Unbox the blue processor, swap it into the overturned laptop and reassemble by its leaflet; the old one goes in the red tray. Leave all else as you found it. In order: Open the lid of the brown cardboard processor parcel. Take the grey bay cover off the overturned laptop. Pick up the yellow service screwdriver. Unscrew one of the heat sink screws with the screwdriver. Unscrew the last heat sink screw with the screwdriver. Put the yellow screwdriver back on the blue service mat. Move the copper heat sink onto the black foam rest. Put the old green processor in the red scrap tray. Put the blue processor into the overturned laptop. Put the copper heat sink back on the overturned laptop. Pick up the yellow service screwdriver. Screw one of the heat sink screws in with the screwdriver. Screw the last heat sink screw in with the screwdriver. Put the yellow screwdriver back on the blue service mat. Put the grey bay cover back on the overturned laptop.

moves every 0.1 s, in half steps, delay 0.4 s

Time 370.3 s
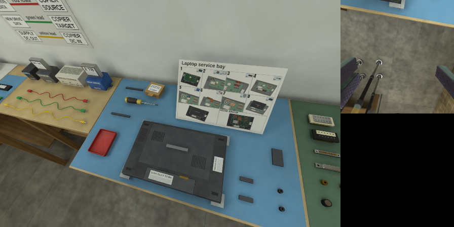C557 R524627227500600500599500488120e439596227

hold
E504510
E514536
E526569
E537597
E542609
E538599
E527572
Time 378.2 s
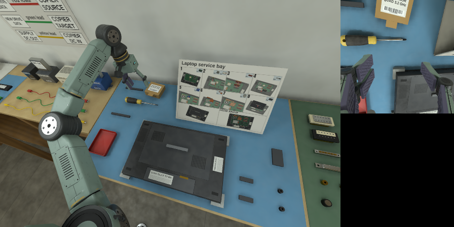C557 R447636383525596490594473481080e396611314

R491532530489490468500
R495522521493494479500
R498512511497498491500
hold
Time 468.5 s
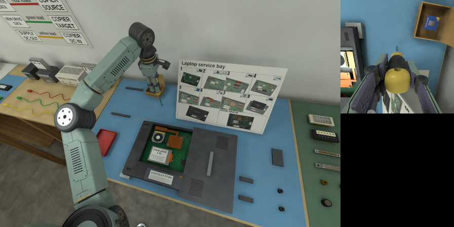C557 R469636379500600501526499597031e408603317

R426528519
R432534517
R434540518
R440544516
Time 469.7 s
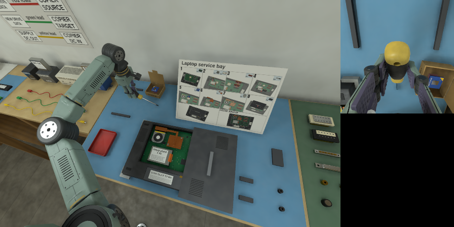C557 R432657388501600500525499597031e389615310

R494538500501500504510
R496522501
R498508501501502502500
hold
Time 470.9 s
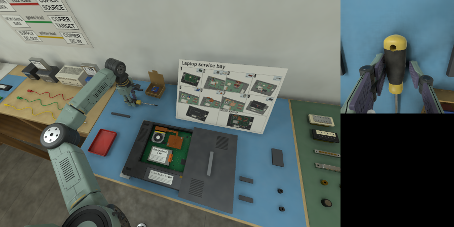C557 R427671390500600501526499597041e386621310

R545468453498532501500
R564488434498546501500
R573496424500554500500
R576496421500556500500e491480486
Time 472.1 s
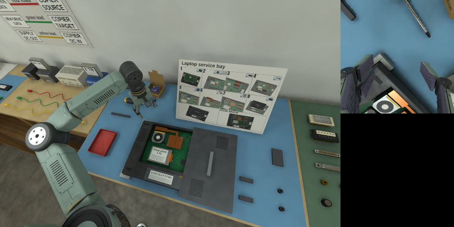C557 R459658357500600501588500548078e385612307

R573498424500552500500
R569498430500550500500
R552496448497538499500
R534498465497526499500
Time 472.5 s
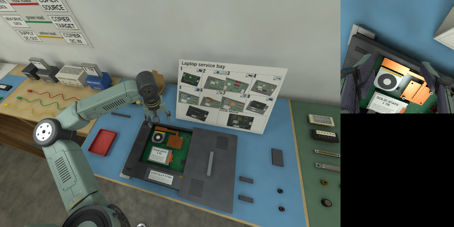C557 R475657339500600501600500508078e392612311

R517500481
R506500494500504500500
hold
hold
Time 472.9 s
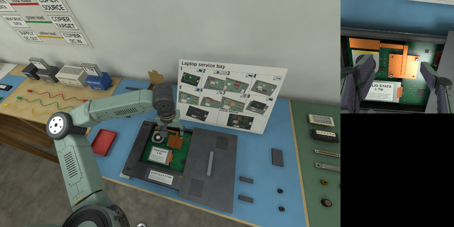C557 R488656326500600501597500476078e400611316

R498522501497500499500
R497542499
R499548498
R500542500
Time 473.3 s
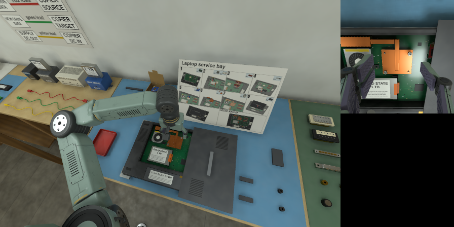C557 R489656325500600501596501472078e401611317

R500536500
R500526500
R500512500
R500504500
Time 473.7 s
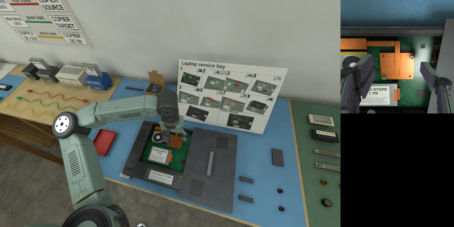C557 R489664324500600500596500472078e400616317

hold
R500500500500500500480
hold
hold
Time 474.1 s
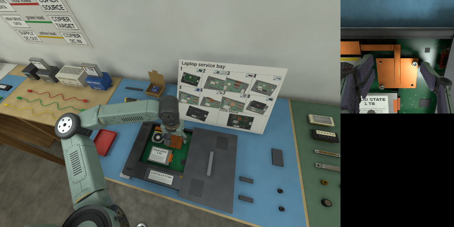C557 R489669324500600500596500472078e399618317

hold
hold
hold
hold
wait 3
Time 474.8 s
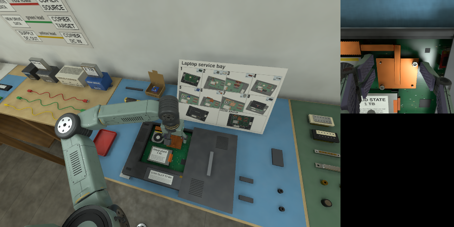C557 R489669325500600500596500472072e399618317

hold
hold
R500498500
R500494500
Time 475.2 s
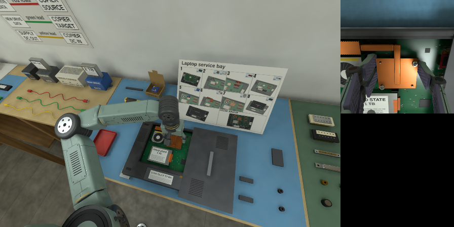C557 R489669325500600500596500472067e399618317

R500492500
R500494500
hold
hold
R500490500
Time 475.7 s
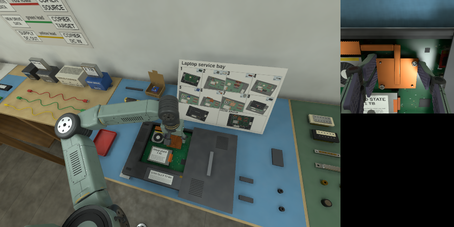C557 R489668324500600500596500472067e399618317

R502480499
R516464497
R536456494
R566468488
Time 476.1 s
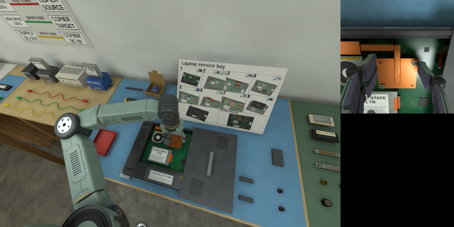C557 R489667325500600500596500472067e399617317

R592486483
R605494479
R607494478
R607494480
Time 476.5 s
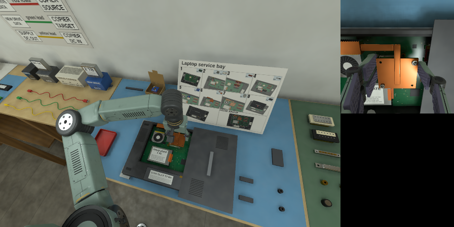C557 R497659323500600500596500472067e408612320

R609494479
R611494479
R609494479
R605496481
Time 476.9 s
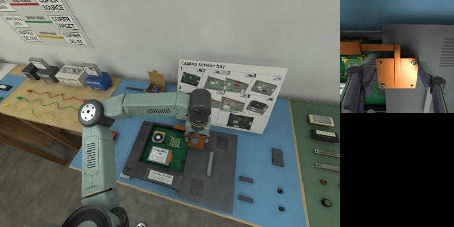C557 R520658319500600500596500472067e430609325

R609496479
R607496480
R605494481
R607494480
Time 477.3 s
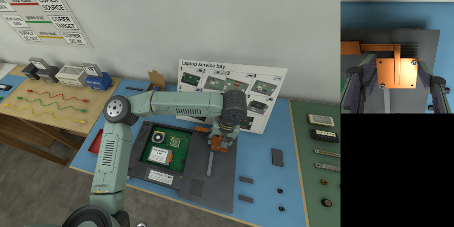C557 R543657314500600499596500472067e454608324

R607494480
R607496480
R605498481
R602504482
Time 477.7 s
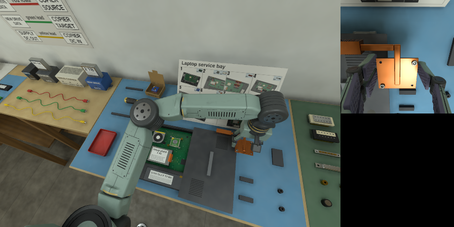C557 R566656309500600499596500472067e478608317

R592514485
R560530490
R527540497
R508528504
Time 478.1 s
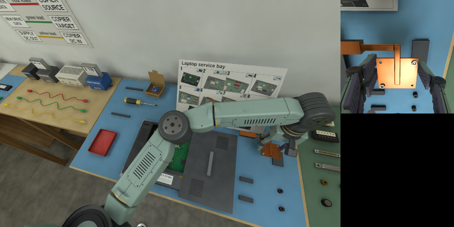C557 R589655305499600499596500472067e500610302

hold
hold
hold
R498522501
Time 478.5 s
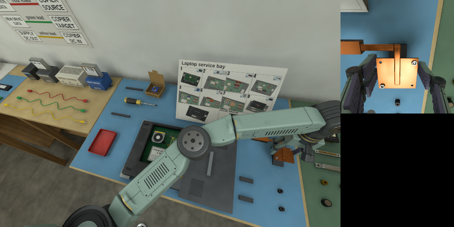C557 R597662303500600500596500472067e508614295

R498542501
R498544501
R498534501
R498524501
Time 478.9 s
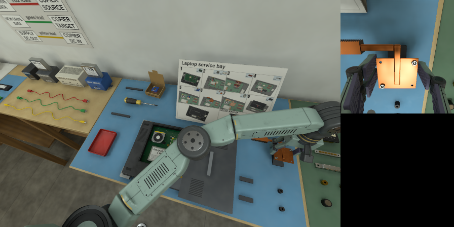C557 R597663303501600500596499472067e508615296

R500520500500500500510
R500510500500500500509
hold
hold
